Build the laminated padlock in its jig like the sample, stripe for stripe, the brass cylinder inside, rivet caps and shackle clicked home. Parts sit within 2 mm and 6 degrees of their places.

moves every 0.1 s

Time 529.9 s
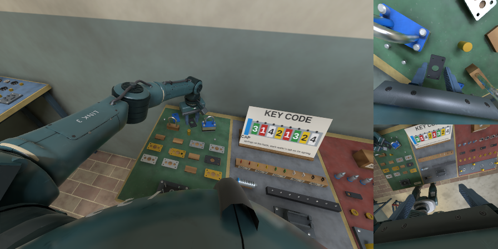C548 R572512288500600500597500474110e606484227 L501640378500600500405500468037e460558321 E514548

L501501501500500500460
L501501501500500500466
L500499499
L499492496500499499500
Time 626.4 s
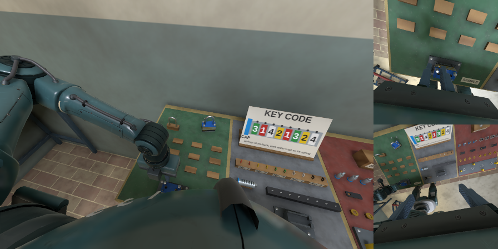C548 R572512288500600500597500474110e606484227 L474623301500600500596500474021e406541319 E514548

L487500547
L486503550e487493493
L486504550e493493496
L486503550
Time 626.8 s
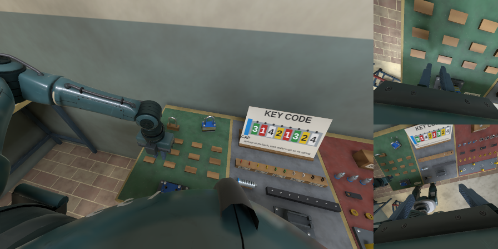C548 R572512288500600500597500474110e606484227 L469624319500600500596500474021e400538316 E514548

L486503549
L487503550
L487504550
L487504550
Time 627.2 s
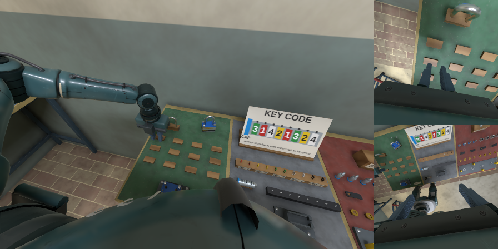C548 R572512288500600500597500474110e606484227 L463625343500600499596500474021e400539316 E514548

L486503549e512502507
L486503549
L486503550
L486503550
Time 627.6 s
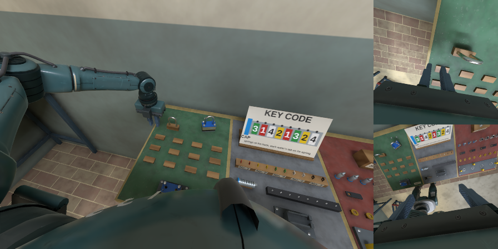C548 R572512288500600500597500474110e606484227 L457627365500600499596500473021e406541319 E514548

L486503550
L487503550
L487504547
L489503541
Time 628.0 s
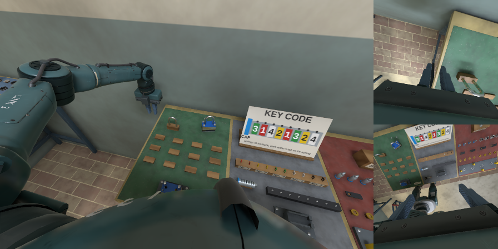C548 R572512288500600500597500474110e606484227 L452628386500600499596500473021e419547323 E514548

L492502528501500500500
hold
L499501503
hold
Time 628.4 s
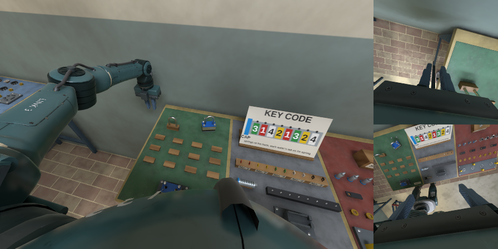C548 R572512288500600500597500474110e606484227 L450629393500600500596500473021e428550325 E514548

hold
B501499499
B501496499
B501492500
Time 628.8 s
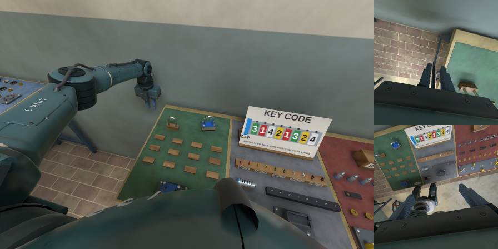C548 R572512288500600500597500474110e606484227 L450629393500600500596500473021e428550325 E514548

B502487501
B502482500
B503478500
B503475500
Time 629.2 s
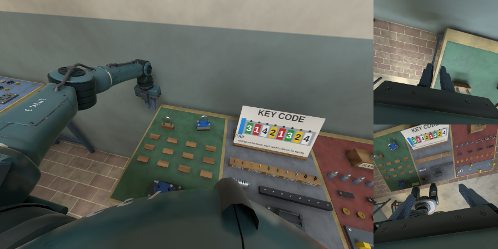C548 R572512288500600500597500474110e608484226 L450629393500600500596500473021e429550324 E514548

B504472500
B504469500
B504466500
B504464500
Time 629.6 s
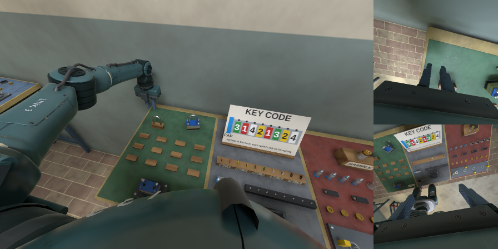C548 R572512288500600500597500474110e606484227 L450629393500600500596500473021e428550325 E514548

B504462500
B505462500
B505462500
B505462500
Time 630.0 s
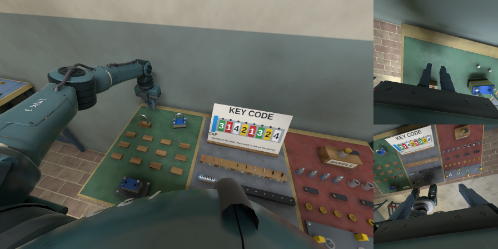C548 R572512288500600500597500474110e606484227 L450629393500600500596500473021e428550325 E514548

B504462500
B504464500
B504466500
B504468500
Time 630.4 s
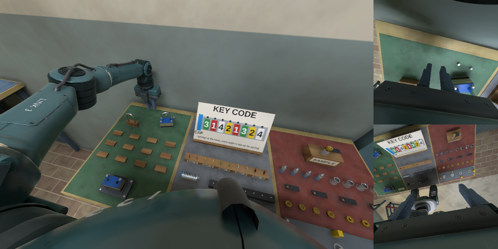C548 R572512288500600500597500474110e606484227 L450629393500600500596500473021e427550325 E514548

B504470500
B503474500
B503478500
L499500500 B502482500
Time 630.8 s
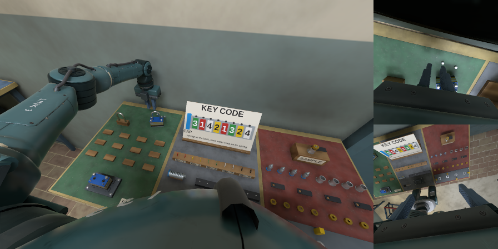C548 R572512288500600500597500474110e606484227 L450629393500600500596500473021e427550325 E514548

B502486500
B501490500
hold
hold
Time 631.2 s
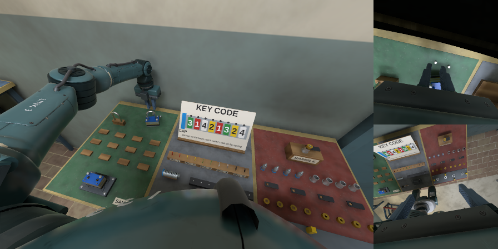C548 R572512288500600500597500474110e606484227 L450629393500600500596500473021e427550325 E514548

hold
hold
hold
hold
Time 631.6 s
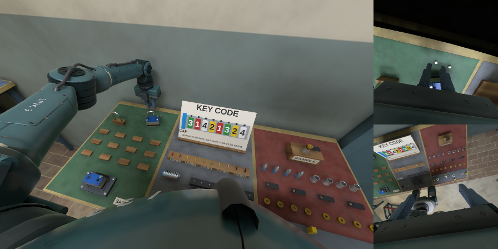C548 R572512288500600500597500474110e606484227 L450629393500600500596500473021e428550325 E514548

hold
hold
L501502500
L502504500
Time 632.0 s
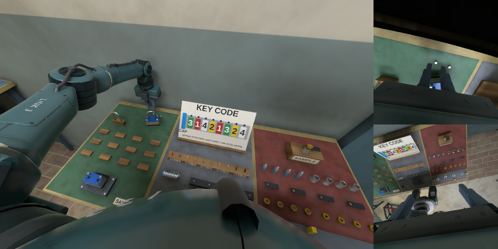C548 R572512288500600500597500474110e606484227 L450629393500600500596500473021e428551325 E514548

hold
hold
hold
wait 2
L500507499
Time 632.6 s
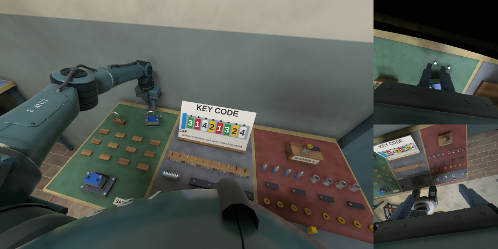C548 R572512288500600500597500474110e606484227 L450630393500600500596500473021e428551325 E514548

L499514498
L499518498
L500517499
L500514500
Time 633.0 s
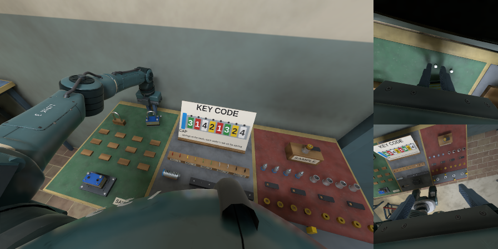C548 R572512288500600500597500474110e606484227 L450636392500600500596500473021e431555324 E514548

L500509500
L500505500
hold
hold
hold
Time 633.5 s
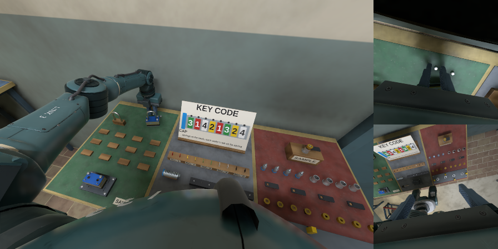C548 R572512288500600500597500474110e606484227 L450639392500600500596500473021e433557324 E514548

L500499500500500500479
hold
hold
hold
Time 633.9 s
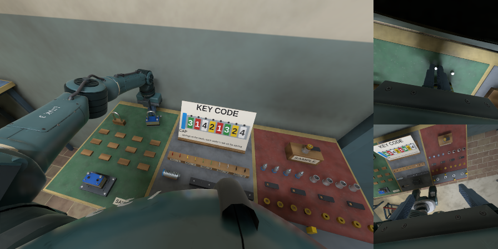C548 R572512288500600500597500474110e606484227 L450639392500600500596500473008e433557324 E514548

hold
hold
L500495499
L499485497
L497471493
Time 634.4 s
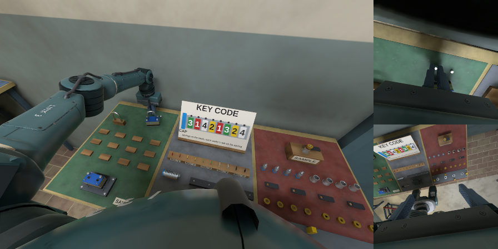C548 R572512288500600500597500474110e606484227 L450636392500600500596500473008e429555324 E514548

L495460485e459468498
L493453479
L492452475
L490462468
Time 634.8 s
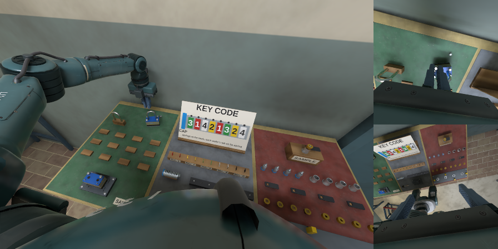C548 R572512288500600500597500474110e606484227 L447617384500600501596500473008e411541321 E514548

L487481457
L484496449e455490474
Re500498500 L482503447e459493472
L482505447
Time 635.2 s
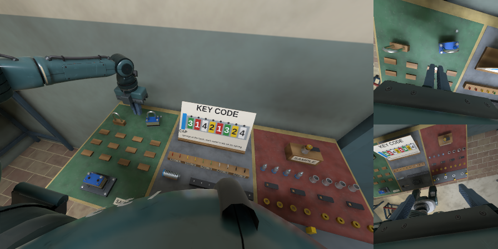C548 R572512288500600500597500474110e606484227 L441613367500600501596500473008e392536311 E514548

L483506446
L483506447
L483506447
L483506447
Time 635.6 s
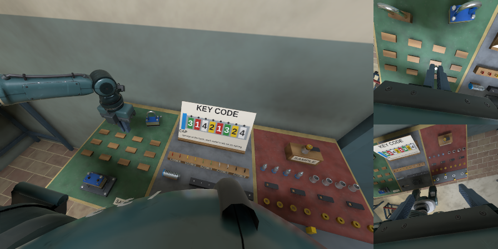C548 R572512288500600500597500474110e606484227 L433615342500600501596500473008e377537296 E514548

L483506447
L482506447
L482506447
L483506447
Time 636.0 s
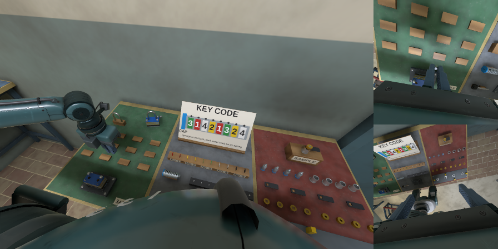C548 R572512288500600500597500474110e606484227 L425617319501600501596500473008e367539277 E514548

L483507447499500501500e487503449
L485510453e490504451
L488515461e494502462
L492514474
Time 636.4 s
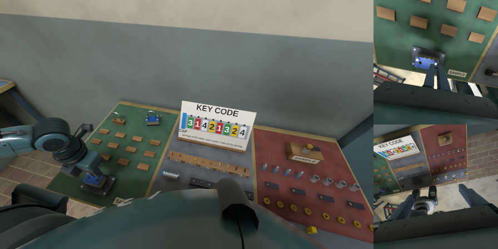C548 R572511288500600500597500474110e606484227 L419620301500600500596500474008e362539258 E514548

L496508488
L499502498
hold
hold
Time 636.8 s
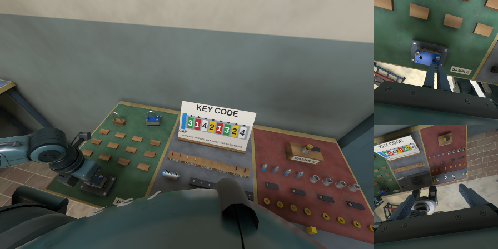C548 R572512288500600500597500474110e606484227 L418623296500600500596500473008e362539255 E514548

hold
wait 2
L500502500
L501503500
L501504500
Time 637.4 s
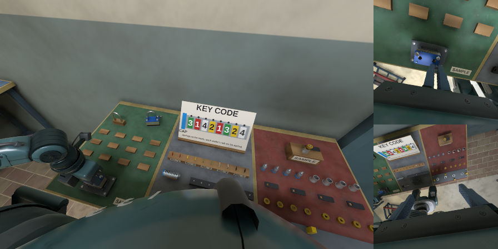C548 R572512288500600500597500474110e606484227 L418624296500600500596500473008e362539256 E514548

L500504501
L500505500
L500505500
hold
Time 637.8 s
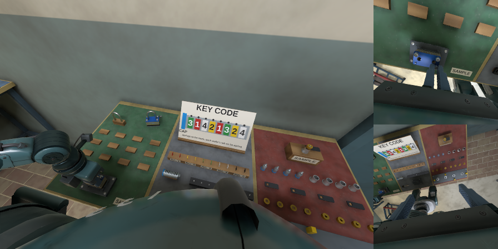C548 R572512288500600500597500474110e606484227 L418625296500600500596500473008e362539258 E514548

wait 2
L500505500
L500507500
L500507500
hold
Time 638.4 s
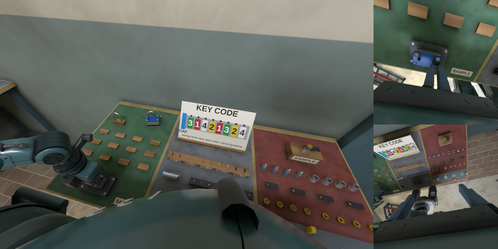C548 R572512288500600500597500474110e606484227 L418626296499600500596501473008e362539258 E514548

hold
L500504500
L500501500
L500500500
L500499500
hold
